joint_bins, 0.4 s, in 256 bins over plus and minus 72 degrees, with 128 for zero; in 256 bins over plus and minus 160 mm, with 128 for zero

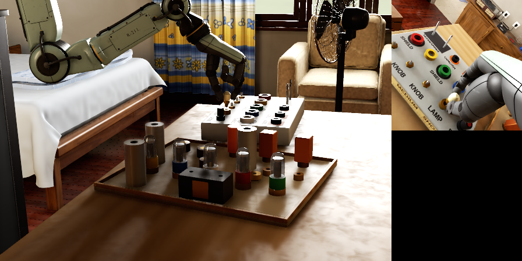R joints -16 2 118 2 -82 -3, 543 161 102, 0 0 -100, 94 33 0, 4, tips 19 40 149, 21 74 150, 8 54 76, -13 51 68. Torso joints 708. Camera 911 -1252 433, -29 91 -28, 95 30 -2

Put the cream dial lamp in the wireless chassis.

128 126 128 127 132 128 0 128 128 128 128 128 128 128 129 127 128 129 127 128
